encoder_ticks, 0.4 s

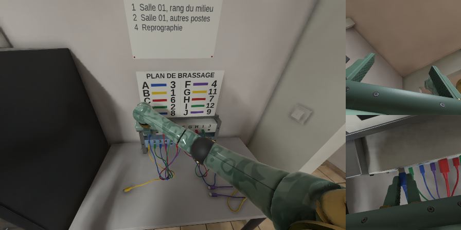R joints 64 6 -43 63 61 -115 92, 640 -132 1023, 36 -14 -92, -36 -93 0, 13. L joints -20 14 24 133 -143 -80 -82, 218 349 1302, 0 -14 99, -90 -44 -6, 110. Torso joints 408. Base. Head -25 32. Camera 123 -37 1468, 77 -36 -53, -42 -91 0
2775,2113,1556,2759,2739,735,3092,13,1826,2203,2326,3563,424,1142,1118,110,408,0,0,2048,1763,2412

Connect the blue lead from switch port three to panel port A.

2798,2106,1548,2705,2716,788,3050,0,1833,2205,2321,3558,420,1146,1115,110,408,0,0,2048,1764,2412
